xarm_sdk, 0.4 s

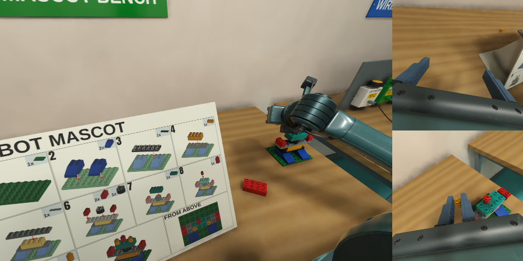R 468 -421 145, 72 -42 -55, -50 -87 0, 14. L 302 435 159, 74 -34 -57, -42 -91 -1, 110. Base. Camera 113 -27 414, 79 -25 -57, -30 -95 0
right.set_servo_cartesian([468.5, -421.2, 145.5, 179.9, -56.7, -29.9])
right.set_gripper_position(111)
left.set_servo_cartesian([302.1, 434.7, 159.0, -179.4, -55.0, -25.5])
left.set_gripper_position(850)
base.move(0.0, 0.0, 0.0)

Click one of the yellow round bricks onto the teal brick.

right.set_servo_cartesian([462.1, -426.7, 147.1, 179.1, -56.5, -30.5])
right.set_gripper_position(10)
left.set_servo_cartesian([302.0, 434.9, 158.8, -179.4, -55.0, -25.5])
base.move(-0.1, -0.2, 0.0)
